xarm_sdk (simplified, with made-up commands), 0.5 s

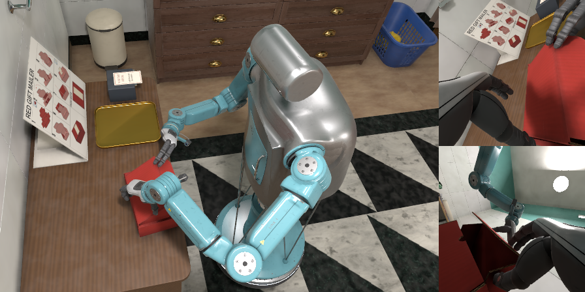R 475 -31 121, 63 70 -34, -14 53 83, 58, tips 15 10 124, 21 83 125, 4 83 125. L 542 126 140, 1 3 -100, -71 71 2, 88, tips 15 5 125, 21 -99 126, 4 -99 125. Base. Camera 534 763 1234, -20 -59 -78, -97 22 8
right.set_servo_cartesian([474.9, -31.1, 121.3, 112.3, 25.5, 147.9])
right.set_gripper_position(514)
right.move_thumb(15.1, 10.3, 124.2)
right.move_index(21.2, 83.4, 125.2)
right.move_middle(3.8, 83.3, 125.2)
left.set_servo_cartesian([541.9, 126.5, 140.0, 179.0, 1.4, -135.1])
left.set_gripper_position(781)
left.move_thumb(15.0, 4.6, 124.5)
left.move_index(21.3, -98.7, 125.7)
left.move_middle(4.4, -98.6, 125.4)
base.move(0.0, 0.0, 0.0)

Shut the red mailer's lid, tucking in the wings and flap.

right.set_servo_cartesian([475.0, -30.9, 120.8, 112.4, 25.5, 147.9])
right.set_gripper_position(498)
right.move_thumb(15.1, 10.3, 125.2)
right.move_index(21.2, 80.4, 126.2)
right.move_middle(3.9, 83.5, 125.3)
left.set_servo_cartesian([563.0, 106.5, 123.8, 157.8, -3.6, -130.6])
left.set_gripper_position(780)
left.move_thumb(15.0, 4.5, 124.5)
left.move_index(21.3, -98.2, 125.6)
left.move_middle(4.5, -98.7, 125.4)
base.move(-0.1, 0.2, 0.0)
